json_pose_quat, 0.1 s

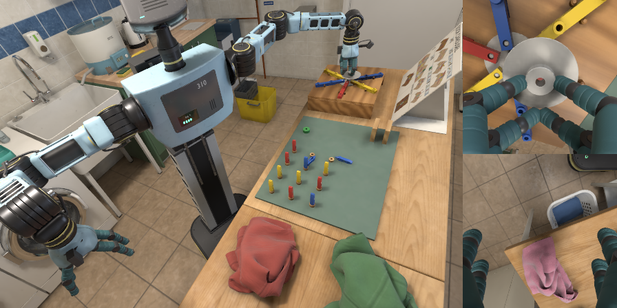R 361 -440 258, 0 0 -100, 0 100 0, 112, tips 19 -66 131, 19 66 131, -19 66 131, -19 -66 131. L 166 725 156, 0 0 -100, 71 -70 0, 22, tips 18 20 130, 19 -19 130, -19 -5 126, -19 5 126. Base. Camera 802 -257 776, -66 32 -68, 58 79 -19
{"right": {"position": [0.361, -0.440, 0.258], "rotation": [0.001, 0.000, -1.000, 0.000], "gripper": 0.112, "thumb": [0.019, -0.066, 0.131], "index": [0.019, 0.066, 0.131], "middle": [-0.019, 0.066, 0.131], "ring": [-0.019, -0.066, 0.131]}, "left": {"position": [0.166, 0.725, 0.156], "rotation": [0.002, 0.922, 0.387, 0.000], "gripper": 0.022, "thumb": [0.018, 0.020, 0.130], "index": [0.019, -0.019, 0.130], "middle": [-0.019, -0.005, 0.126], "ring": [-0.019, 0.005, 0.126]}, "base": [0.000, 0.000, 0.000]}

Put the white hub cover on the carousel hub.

{"left": {"position": [0.153, 0.738, 0.155], "rotation": [0.001, 0.922, 0.387, 0.000], "gripper": 0.007, "thumb": [0.018, 0.000, 0.122], "index": [0.019, 0.012, 0.114], "middle": [-0.019, 0.010, 0.117], "ring": [-0.019, -0.009, 0.117]}}
